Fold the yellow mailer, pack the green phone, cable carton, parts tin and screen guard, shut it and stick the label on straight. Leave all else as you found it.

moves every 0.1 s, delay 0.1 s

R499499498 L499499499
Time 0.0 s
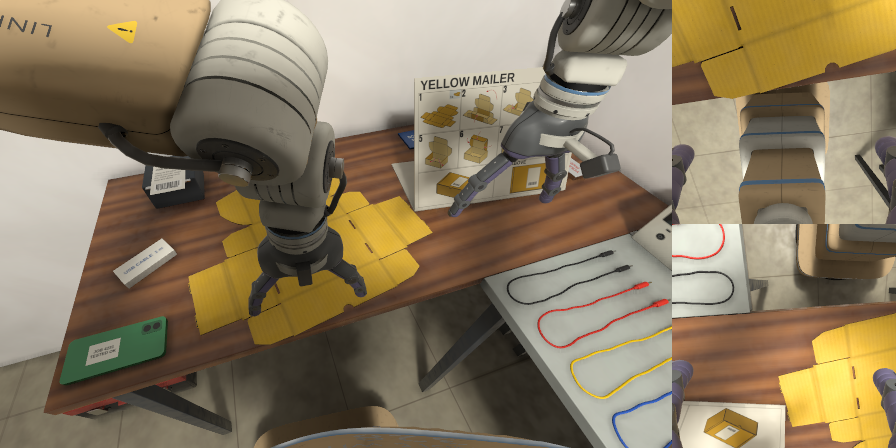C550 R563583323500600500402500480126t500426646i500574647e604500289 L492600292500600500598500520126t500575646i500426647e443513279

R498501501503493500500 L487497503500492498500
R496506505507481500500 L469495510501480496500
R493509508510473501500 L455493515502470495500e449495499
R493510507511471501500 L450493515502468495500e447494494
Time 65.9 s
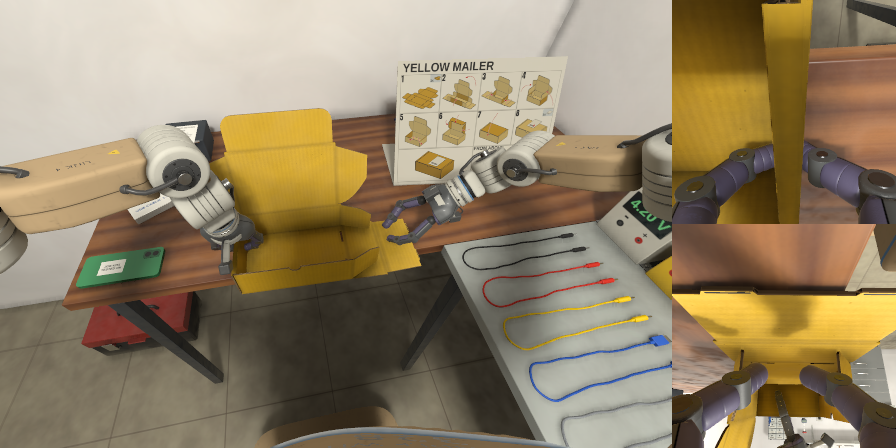C550 R532634350424563486517499401022t500480646i500519647e598556307 L451636339495595532402501482003t500512644i500493643e416554283

Lt500474485i500532479
Lt500475486i500531480
R499498499500500500500 Lt500474485i500532479
R499498499 Lt500472482i500535475
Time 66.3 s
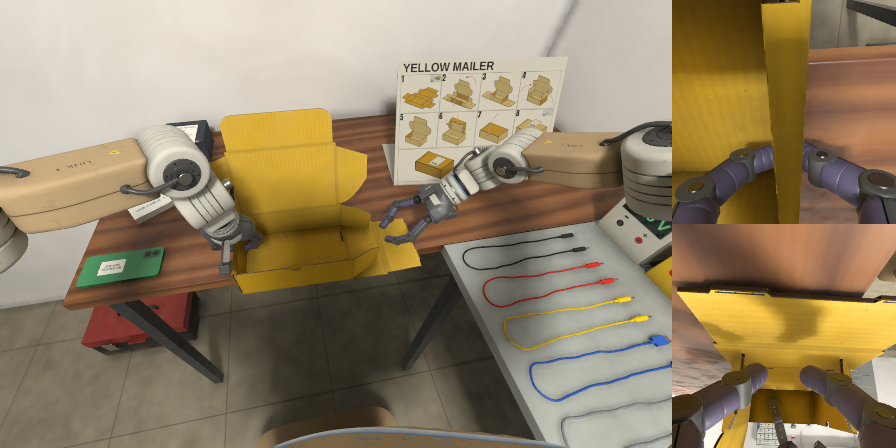C550 R531635350425564485520500402022t500480646i500519647e596556308 L451636339495595532402501482003t500512644i500493642e416554283

Rt500488500i500512500
Rt500477500i500524500 Lt500472483
Rt500467500i500534500
Rt500462499i500538499
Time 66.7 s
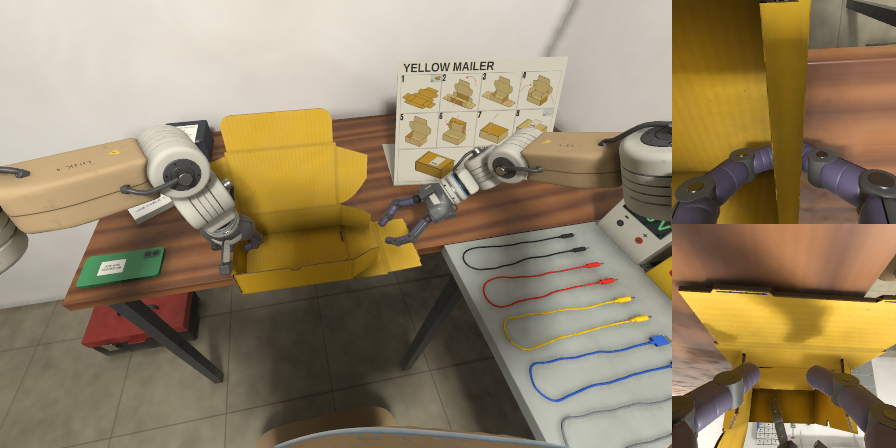C550 R531635350425564485520500402042t500470647i500528647e595556308 L451636339495595532402501482002t500512644i500493642e416554283

Rt500464498i500540497
Rt500467491i500540488
Rt500466481i500539481
Rt500474482
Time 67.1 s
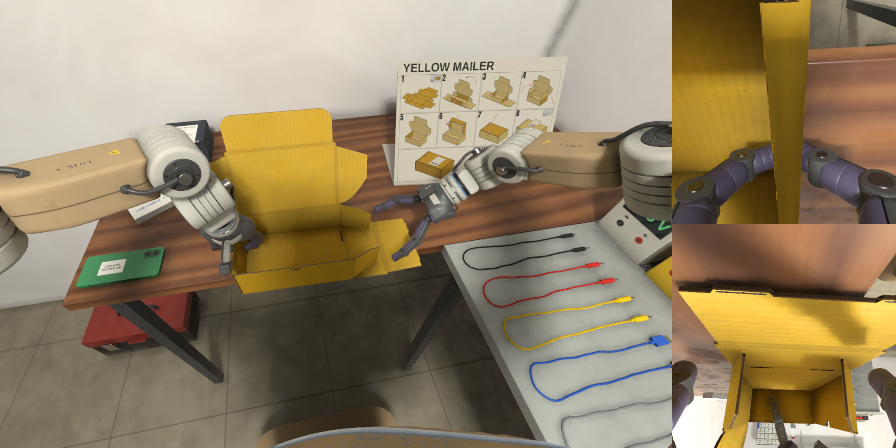C550 R531635350425564485520500402126t500424645i500576645e595556308 L451636339495595532402501482002t500512644i500493642e416554283

Rt500485487
Rt500495495
hold
R493498495t500511509i500487508 Lt500485493i500520490
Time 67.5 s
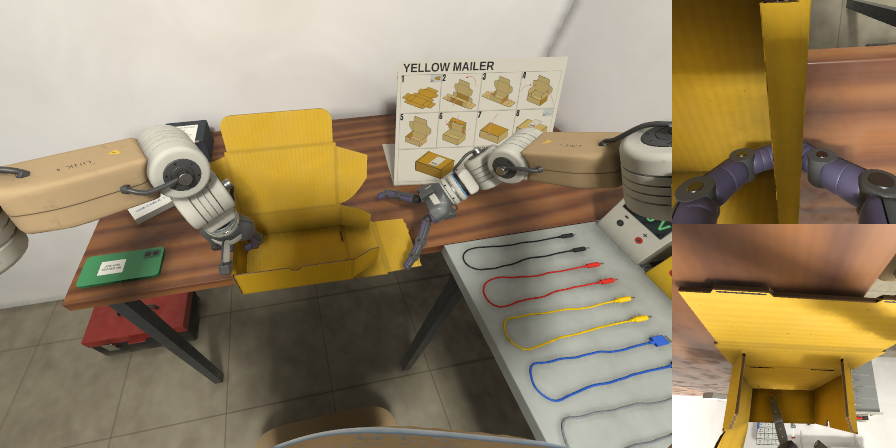C550 R531635350425564485520500402126t500399627i500601630e595556308 L451636339495595532402501482002t500512644i500493642e416554283

R481498490500501500500t500512510 L499499498t500501500i500501500
R471498487500502500500t500512509i500487508 Lt500502500i500498500
R468498486500503500500t500512509i500490507 Lt500503500i500496500
R475498488t500511508i500488508 L499499498t500505500i500493501
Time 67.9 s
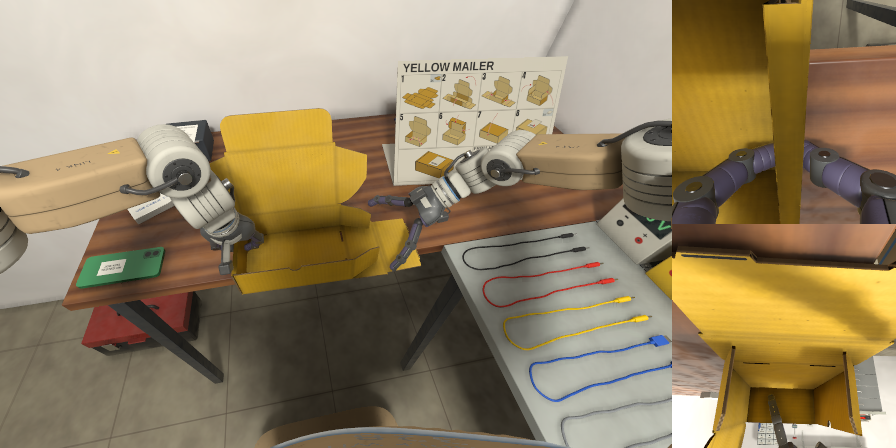C550 R524635348425564486518500402126t500410636i500589637e595556308 L451636339495595532402501482006t500514645i500491643e416553283

R487498493t500510507i500488507 L499498498t500507501i500489503
R495498497t500511505i500487506 L499486497t500505501i500489503
R498497498t500510503i500488503 L499467495t500503501i500493503e498479502
Rt500508502i500491502 L501453493499502500500t500497501i500501502e498462502
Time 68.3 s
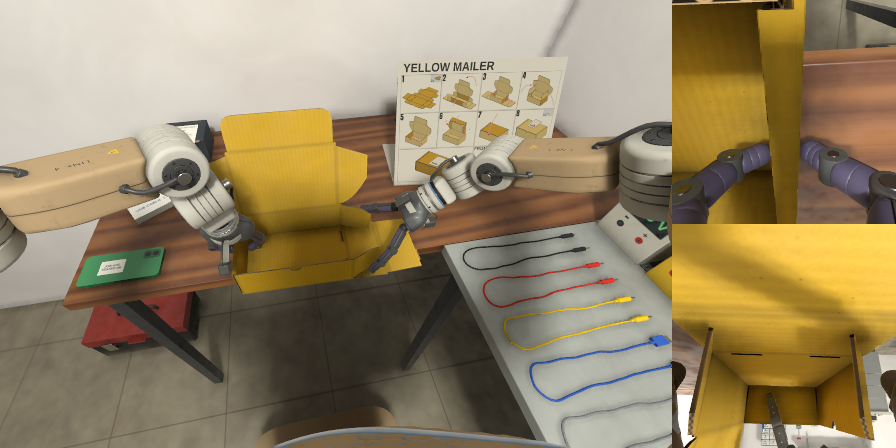C550 R518635345425564487517500401126t500423645i500576645e595557308 L451635338495595531402501482022t500521645i500482645e416553283

R499497498t500504500i500487500e497501501 L504451491499504500500i500503501e500453500
R498497498t500504500i500488500e497500501 L515462492501509499500t500495500i500505500e502462499
Rt500509500i500488500 L531479494503517496500t500495500i500506500e502482499
R499497499t500510500i500495500 L540499498503523495500t500495500i500506500e506505502
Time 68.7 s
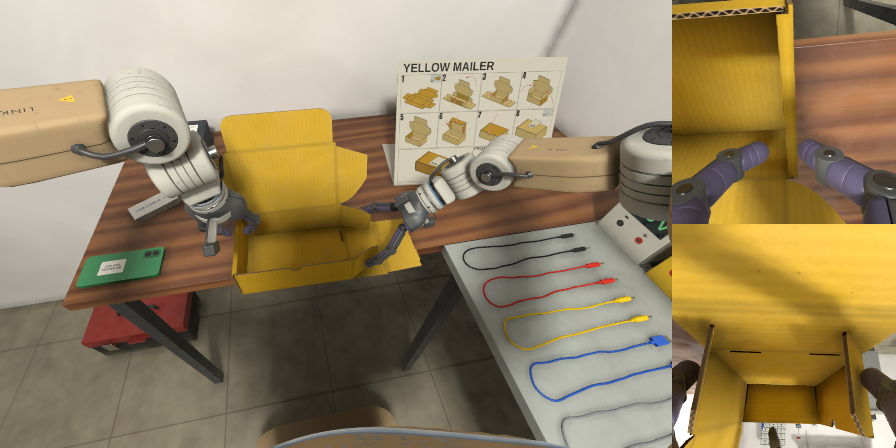C550 R517634345424564487517500401113t500432646i500561647e595556309 L454617336498595533401502488019t500518646i500482647e414536283

R498498499t500509499i500495500 L537516501501523496500t500495500i500505500
R498498499t500501501i500490501 L529530503500520499500t500495500i500506500
R498497498t500504502i500482501 L519539504498516502500t500495500i500506500
R498497498t500498502i500492501 L511541504498513503500t500495500i500506500
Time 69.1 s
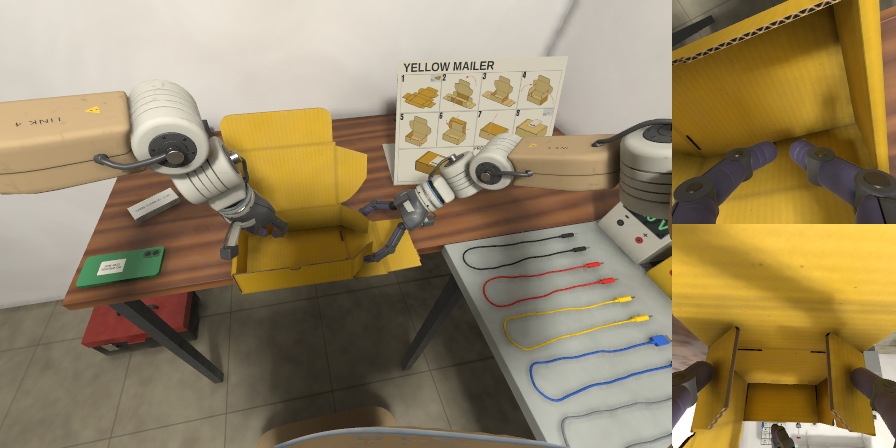C550 R517634345424564487517500401097t500441646i500555647e595556309 L469622337512594533402506519007t500511646i500488647e419541285

R498497498t500506500i500492500 L505535502499509503500t500495500i500506500
R498497498t500508499i500495499 L502527500500506502500t500492496i500512494
R498497498t500507499i500493499 L500520498500504502500t500481489i500528483
R498497498t500506499i500492499 L499512497500503501500t500477486i500533478
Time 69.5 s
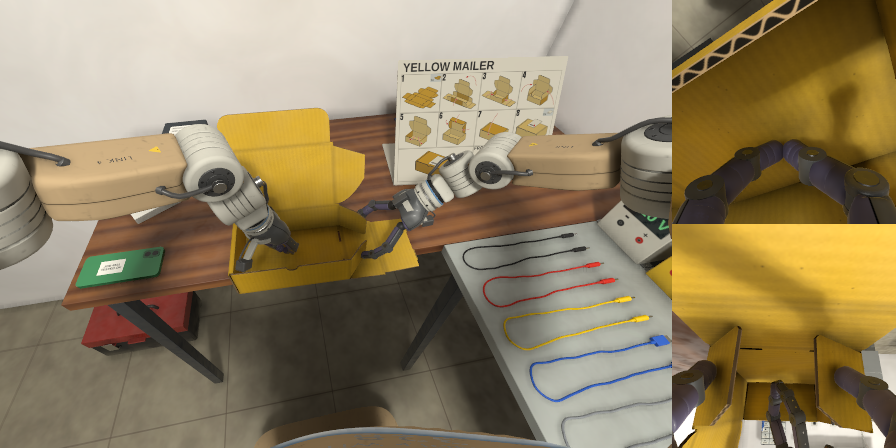C550 R516633345424564487517500401083t500444647i500544647e595556309 L473637338512595528406503533000t500507646i500493647e426549285

R498497498t500506499i500491499 L498507497i500533478
R498497499t500507499i500491499 L498507497t500470480i500543466
Rt500507500i500492500
R498498499t500507500i500493500
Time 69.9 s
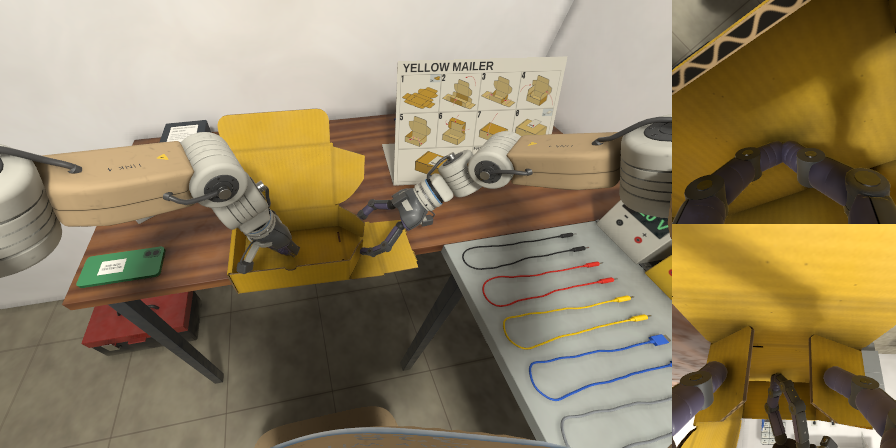C550 R516633345424564487517500401068t500451646i500536646e594556309 L473639339512595528406502535000t500505644i500495646e427550286

R497497499i500496500
hold
Rt500503500i500498500
hold
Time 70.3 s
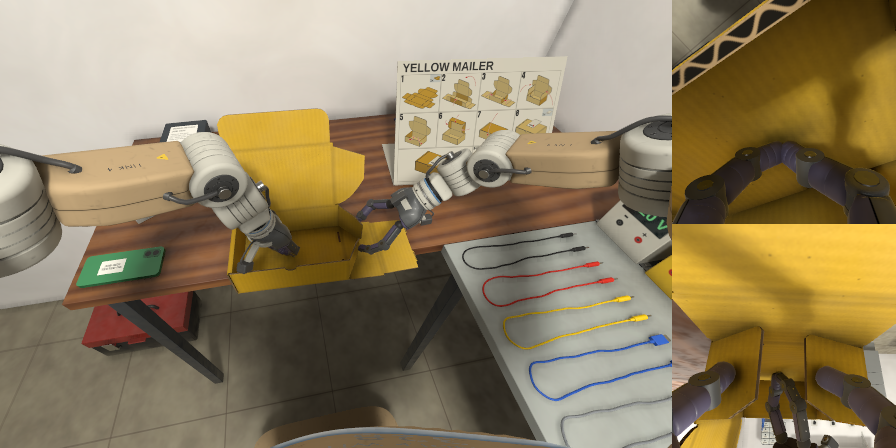C550 R515632345425564487517500401057t500457646i500531646e594556310 L473639339512595528406502535000t500504644i500495646e427550286

hold
Ri500499500
hold
R499498498
Rt500501500
Ri500501500
hold
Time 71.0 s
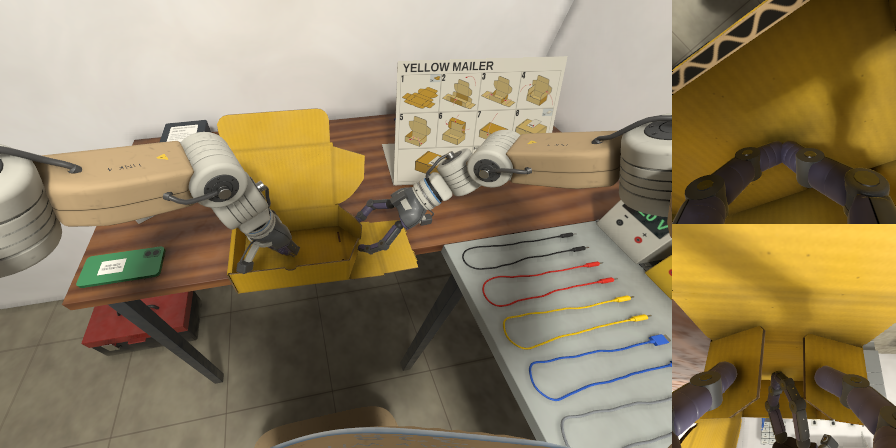C550 R515632345424564487517500401056t500457646i500530646e594555310 L473639339512595528406502535000t500504644i500495646e427550286

hold
R487499496t500499500i500503501
R475499493501501500500t500493500i500513501
R468498491t500485500i500524501
R468498492500501500500t500484500i500526500
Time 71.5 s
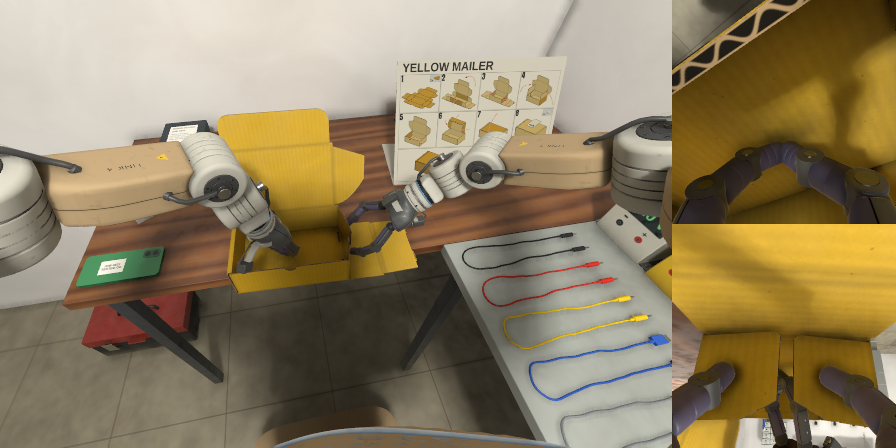C550 R509632343424564488516500401065t500454646i500536647e592556310 L473639339512595528406502535000t500504644i500495646e427550286

R478498495500501500500t500485499i500523498
R488499497t500489499i500519497
R487499497t500492498i500514497
R480498495t500494499i500511498
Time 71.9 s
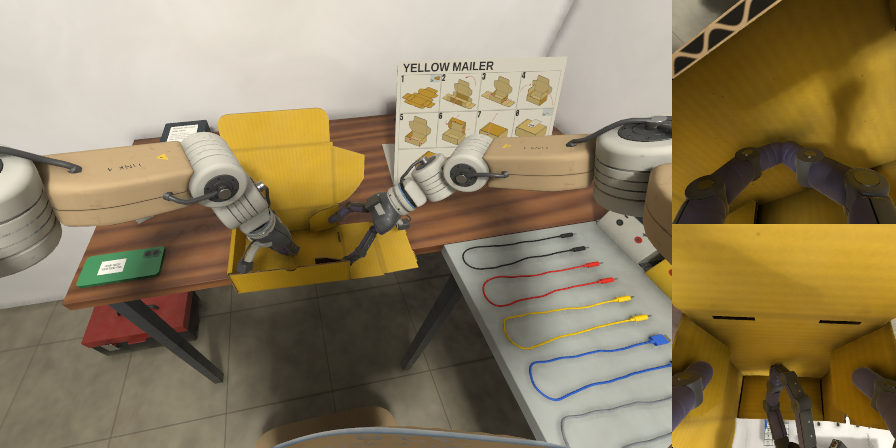C550 R502632342424565489515500401104t500439646i500560647e589557311 L473639339512595528406502535000t500504644i500495646e427550286

R481498495
R488499497t500495499
R493499498i500505498
R496499498t500505501i500493501
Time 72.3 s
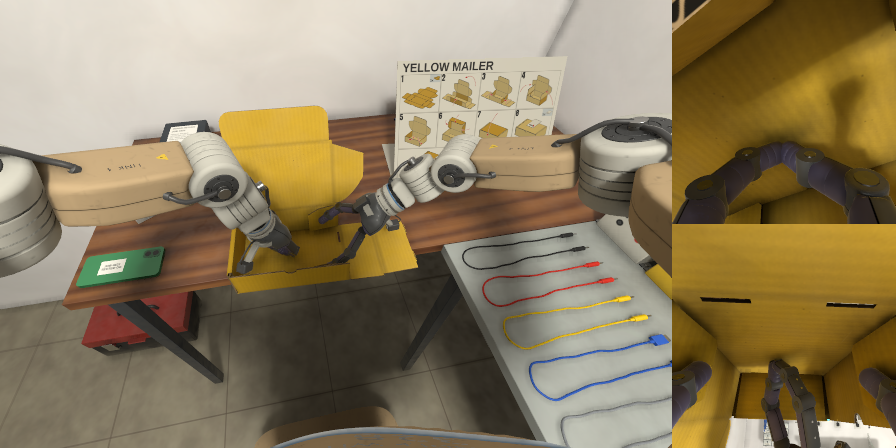C550 R497632341424564488515500401107t500439646i500563646e585558312 L473639339512595528406502535000t500504644i500495646e427550286

R511498500t500520501i500472502
R529497502t500534499i500452497
R542495504t500538495i500446489
R544493501500502500500t500534490i500455482
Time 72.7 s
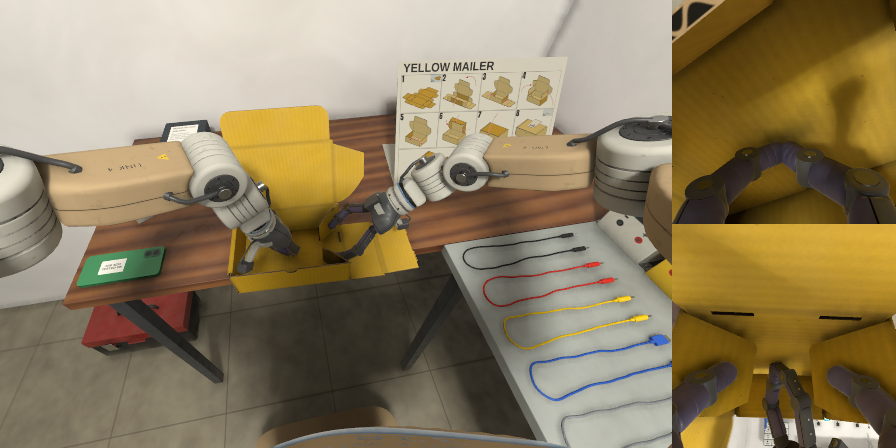C550 R504631342424564489515500401049t500464646i500530647e589557311 L473639339513595528406502535000t500504644i500495646e427550286

R546490496500512499500t500527489i500470483
R544488491499520498500t500498504i500513508e554489474
R529490492499516498500t500498504i500507508
Rt500490506i500518511
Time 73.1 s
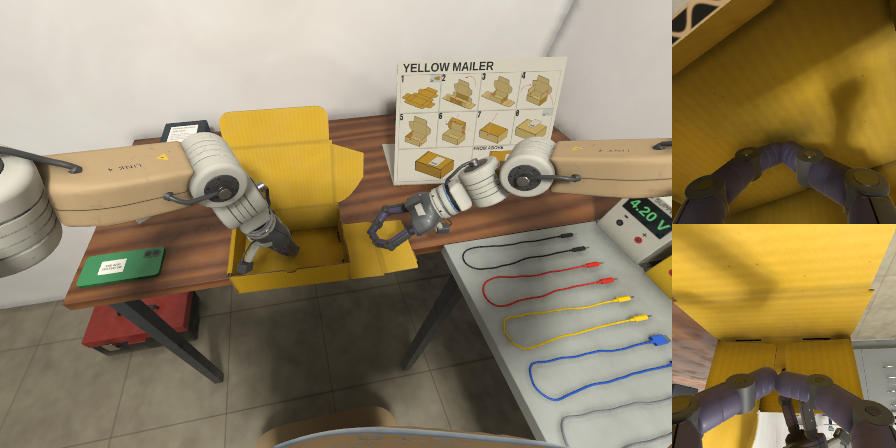C550 R522628341425566503496500400003t500486642i500506640e607554304 L473639339512595528406502535000t500504644i500495646e427551286

Rt500496502
R499499499500500500500 L498499499500500500500
L499499499
hold
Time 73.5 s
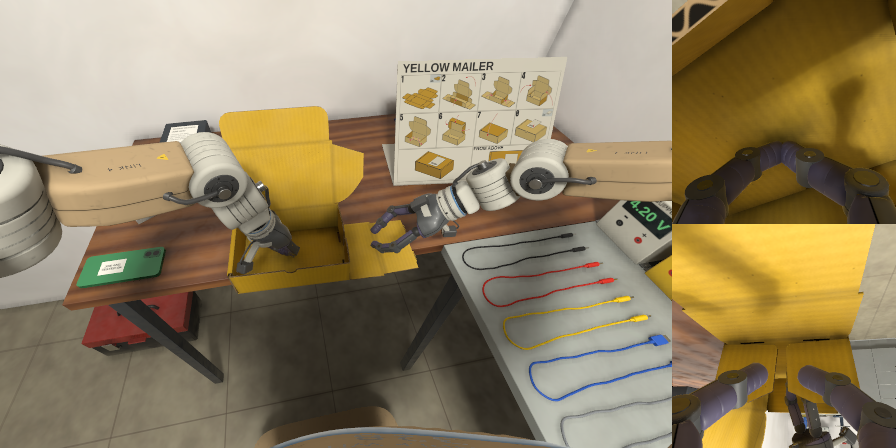C550 R523628341425566505493500400021t500480646i500518647e611552302 L473639339512595528407502536000t500504644i500495646e427550286

R499498498
hold
hold
R509501490495515503500 L499503498t500474483i500539471
R523504479489537506500 L499508497499500500500t500480488i500532479
